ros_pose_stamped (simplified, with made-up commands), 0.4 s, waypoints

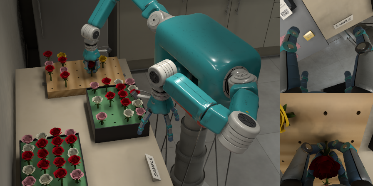R 268 -531 40, 1 0 -100, 88 47 1, 16, tips 0 -11 123, 14 0 123, 0 18 123, -17 0 123. L 349 227 305, 0 0 -100, 0 -100 0, 126, tips 0 73 123, 73 0 123, 0 -73 123, -73 0 123. Base. Camera 951 1118 1259, -40 -68 -61, -87 49 3
right_pose: {position: {x: 0.2675, y: -0.5307, z: 0.0399}, orientation: {x: 0.513, y: 0.858, z: 0.002, w: 0.002}}
right_gripper: {position: 0.0156}
right_thumb: {thumb_x: 0.0000, thumb_y: -0.0114, thumb_z: 0.1232}
right_index: {index_x: 0.0137, index_y: 0.0000, index_z: 0.1234}
right_middle: {middle_x: 0.0000, middle_y: 0.0175, middle_z: 0.1232}
right_ring: {ring_x: -0.0168, ring_y: 0.0000, ring_z: 0.1234}
left_pose: {position: {x: 0.3491, y: 0.2275, z: 0.3051}, orientation: {x: 1.000, y: 0.000, z: -0.002, w: 0.000}}
left_gripper: {position: 0.1261}
left_thumb: {thumb_x: 0.0000, thumb_y: 0.0727, thumb_z: 0.1231}
left_index: {index_x: 0.0728, index_y: 0.0000, index_z: 0.1231}
left_middle: {middle_x: 0.0000, middle_y: -0.0728, middle_z: 0.1231}
left_ring: {ring_x: -0.0728, ring_y: 0.0000, ring_z: 0.1231}
base: {forward: 0.0000, left: 0.0000, turn_left: 0.000}

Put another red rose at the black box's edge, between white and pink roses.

right_pose: {position: {x: 0.2675, y: -0.5308, z: 0.0379}, orientation: {x: 0.514, y: 0.858, z: 0.002, w: 0.002}}
right_gripper: {position: 0.0018}
right_thumb: {thumb_x: 0.0000, thumb_y: -0.0039, thumb_z: 0.1234}
right_index: {index_x: 0.0051, index_y: 0.0000, index_z: 0.1234}
right_middle: {middle_x: 0.0000, middle_y: 0.0099, middle_z: 0.1233}
right_ring: {ring_x: -0.0078, ring_y: 0.0000, ring_z: 0.1236}
left_pose: {position: {x: 0.3489, y: 0.2275, z: 0.3052}, orientation: {x: 1.000, y: 0.000, z: -0.002, w: 0.000}}
